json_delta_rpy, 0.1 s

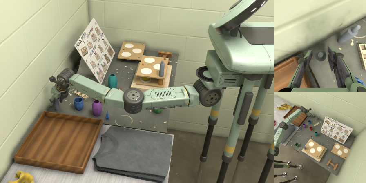R 995 -208 66, 35 -36 -87, -71 -71 0, 48. Base. Camera 686 1216 1158, -8 -80 -59, -100 8 3

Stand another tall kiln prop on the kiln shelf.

{"arm": {"grip": 0.17}}
